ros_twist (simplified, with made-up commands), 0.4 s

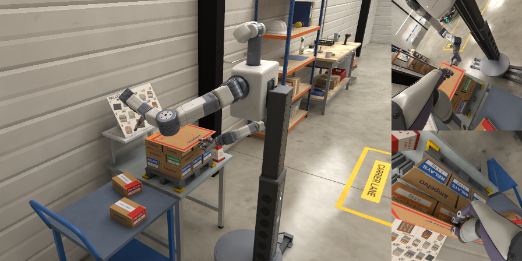R 387 -29 284, 99 -7 13, 14 16 -98, 0, tips 15 37 124, 25 49 125, 8 52 125, -10 43 56, -22 42 51. L 508 324 488, 11 -5 -99, 55 83 2, 96, tips 15 28 114, 21 -121 114, 4 -122 115, -13 -122 112, -28 -118 91. Base. Camera -537 1579 1202, 47 -78 -41, -86 -51 -1

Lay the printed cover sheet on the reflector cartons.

right_twist: {linear: {x: 0.000, y: 0.000, z: 0.000}, angular: {x: 0.00, y: 0.00, z: 0.00}}
right_gripper: {position: 0.016}
right_thumb: {thumb_x: -0.006, thumb_y: -0.048, thumb_z: 0.009}
right_index: {index_x: 0.006, index_y: 0.043, index_z: 0.007}
right_middle: {middle_x: 0.003, middle_y: 0.036, middle_z: 0.004}
right_ring: {ring_x: 0.001, ring_y: -0.001, ring_z: 0.005}
right_little: {little_x: -0.001, little_y: 0.000, little_z: 0.003}
left_twist: {linear: {x: 0.000, y: 0.000, z: 0.000}, angular: {x: 0.00, y: 0.00, z: 0.00}}
left_gripper: {position: 0.096}
left_thumb: {thumb_x: 0.000, thumb_y: 0.000, thumb_z: 0.000}
left_index: {index_x: 0.000, index_y: 0.000, index_z: 0.000}
left_middle: {middle_x: 0.000, middle_y: 0.000, middle_z: 0.000}
left_ring: {ring_x: 0.000, ring_y: 0.000, ring_z: 0.000}
left_little: {little_x: 0.000, little_y: 0.000, little_z: 0.000}
cmd_vel: {linear: {x: 0.000, y: 0.000}, angular: {z: 0.000}}
